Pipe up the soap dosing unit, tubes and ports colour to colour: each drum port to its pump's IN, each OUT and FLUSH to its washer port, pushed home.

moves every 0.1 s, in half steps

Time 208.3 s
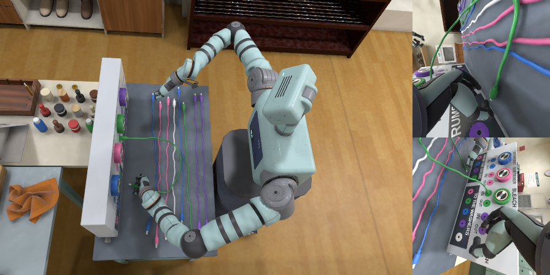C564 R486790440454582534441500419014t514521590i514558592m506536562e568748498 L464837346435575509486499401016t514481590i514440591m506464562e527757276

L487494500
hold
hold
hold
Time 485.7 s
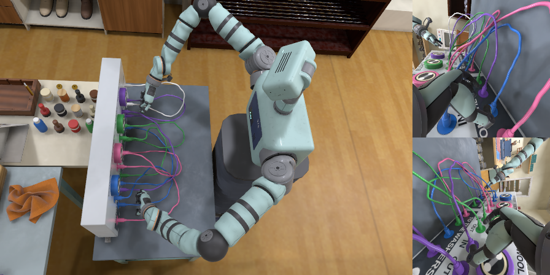C564 R468791425442581498504500400035t513507594i512572594m506536562e530706488 L471820319443582497505500400029t512489590i513432591m506463563e539730272

R538468523 L529460428
R536464530 L533454431
R536462534 L534448435
R534464541 L538440440
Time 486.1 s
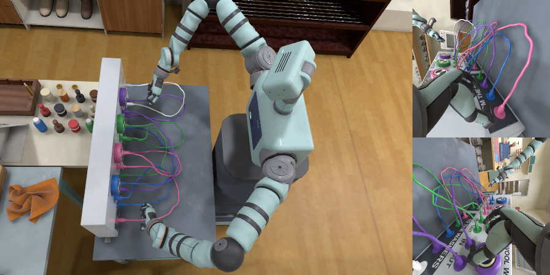C564 R476784431442581498504500400035t513507594i512572594m506536562e538698493 L478811304443582498505500400029t512489590i513432591m506463563e548719265

R531466546 L542432445e554444479
R528466547e546474522 L542426451e564454477
R527466546e555498540 L539424456e572462476
R528468547e562512548 L539424456e577470479
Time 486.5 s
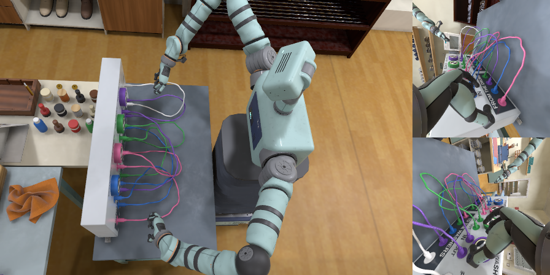C564 R482776441442581497504500400035t513507594i512572594m506536562e549693499 L487795292443582498505500400029t512489590i513432591m506463563e563708259

R526468548e561518546 L540426458e580480480
R516478533e539512526 L527450473e551492488
L509480490
R500500500
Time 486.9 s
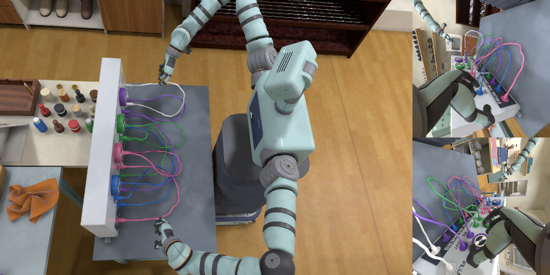C564 R486772448442581497504500400035t513507594i512572594m506536562e559695505 L493785287443582498505500400029t512489590i513432591m506463563e575706257

hold
hold
hold
L505494502
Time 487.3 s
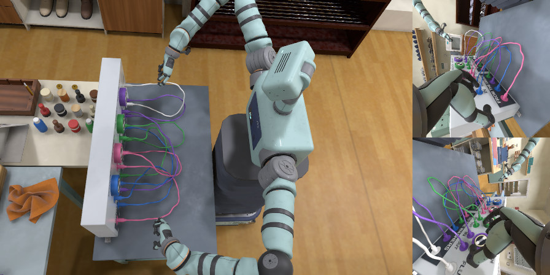C564 R485773448442582498504500400035t513507594i512572594m506536562e559695505 L492785286443582498505500400029t512489590i513432591m506463563e575706257

R506494504 L503494503
R503496503
hold
hold
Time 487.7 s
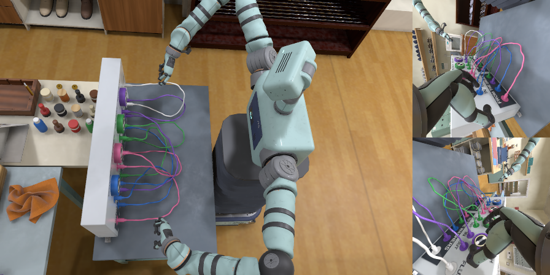C564 R486772448442582498504500400035t513507594i512572594m506536562e559695505 L493785287443582497505500400029t512489590i513432591m506463563e575706257

hold
hold
hold
hold
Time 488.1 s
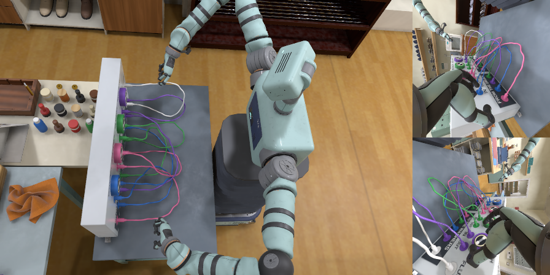C564 R486772448442582498504500400035t513507594i512572594m506536562e559695505 L492785287443582497505500400029t512489590i513432591m506463563e575706257

hold
hold
hold
hold
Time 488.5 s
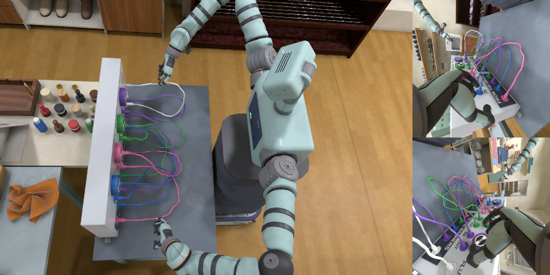C564 R486772448442582498504500400035t513507594i512572594m506536562e559695505 L492785287443582497505500400029t512489590i513432591m506463563e575706257

hold
hold
hold
hold
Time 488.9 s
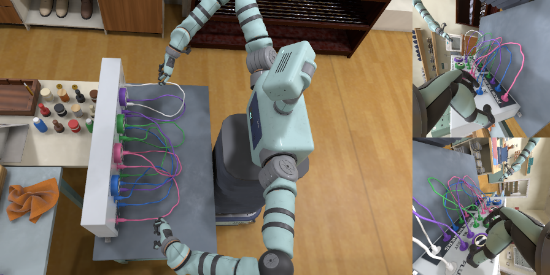C564 R486772448442582498504500400035t513507594i512572594m506536562e559695505 L492785287443582497505500400029t512489590i513432591m506463563e575706257

done
